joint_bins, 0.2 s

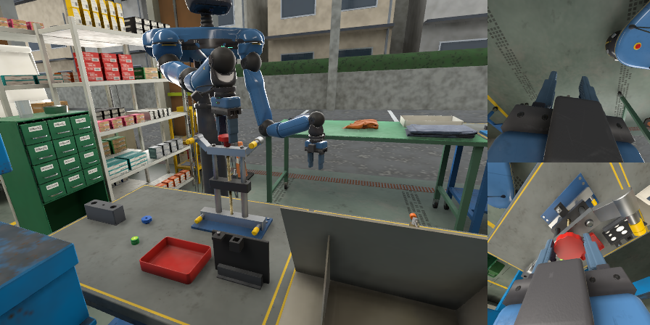R joints -10 73 33 0 -106 -98, 742 -94 1051, 0 0 -100, 95 32 0, 53. L joints 25 12 98 0 -108 -88, 472 397 801, 3 2 -100, -89 -46 -3, 44. Torso joints 633. Base. Camera 1528 -276 1231, -91 27 -31, 30 95 -4

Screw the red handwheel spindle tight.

129 126 133 130 126 209 116 128 128 129 128 128 128 119 128 128 128 128
